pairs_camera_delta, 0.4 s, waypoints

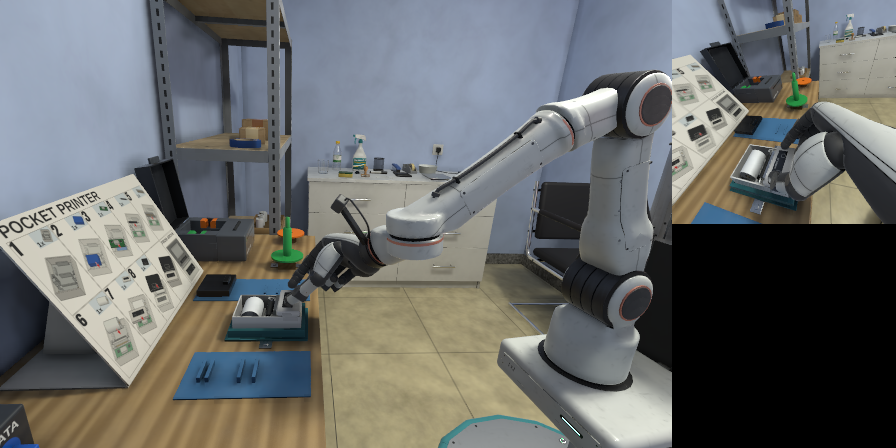R -85 132 712, -72 67 16, -5 -29 96, 29, tips 21 31 176, 22 100 178, 9 62 104, -14 57 93, -30 56 84. Camera 426, 4 -95 -30

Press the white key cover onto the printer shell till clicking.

position x=+0 y=+2 z=+1 rotation rx=+0.0 ry=+0.2 rz=+0.1 grip=+2 thumb thumb_x=+0 thumb_y=+0 thumb_z=+0 index index_x=+0 index_y=+3 index_z=+0 middle middle_x=+0 middle_y=+0 middle_z=+1 ring ring_x=+0 ring_y=+1 ring_z=+0 little little_x=+0 little_y=+0 little_z=+0
